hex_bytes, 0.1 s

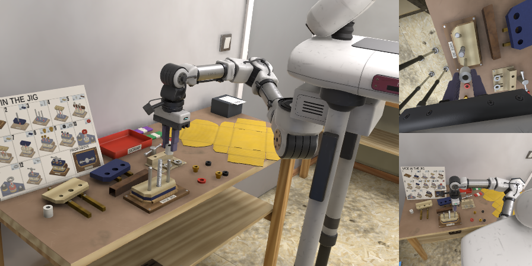R -45 559 1278, 0 100 0, -77 0 64, 24. Base. Camera 1547, 3 37 93, 100 -9 0

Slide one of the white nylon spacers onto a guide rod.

7FD7FC82D800800800FF4800800800
